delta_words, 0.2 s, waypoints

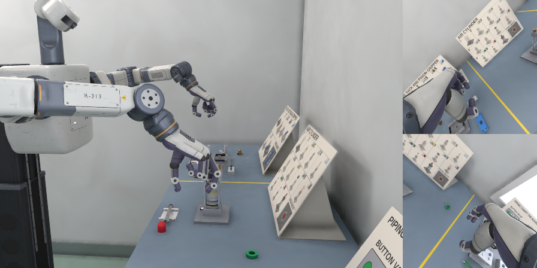R -22 288 803, -1 100 0, 100 1 4, 55, tips 15 11 124, 24 81 126, 6 81 126, -10 40 66, -22 39 60. L 11 246 1517, 0 100 0, -96 0 27, 14, tips 18 -26 107, 18 -68 108, 6 -43 74, -10 -41 66, -21 -39 60. Base. Camera 517, 0 20 98, 100 1 0

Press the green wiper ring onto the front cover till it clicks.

R right 41 down 41 away 22 cw 2 close 14t501515498i499494499m500493498r500500499l500500498 L right 0 tipaway 0 open 1i500500500m500500500l501500499 B500500500
